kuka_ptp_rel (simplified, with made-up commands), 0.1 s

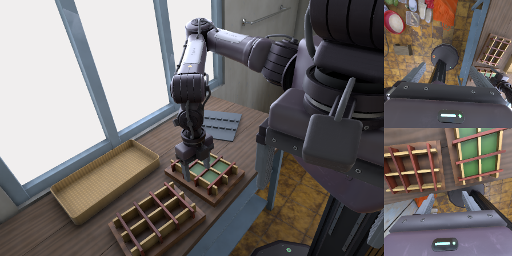R joints 109 63 -116 134 -78 0 47, 338 -231 188, 0 0 -100, -92 -38 0, 70. L joints 170 40 -116 126 -82 64 -161, 299 153 486, 0 0 -100, 53 -85 0, 110. Torso joints 729. Base. Camera 461 280 714, -19 -80 -57, -95 29 -9

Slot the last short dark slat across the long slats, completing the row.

END
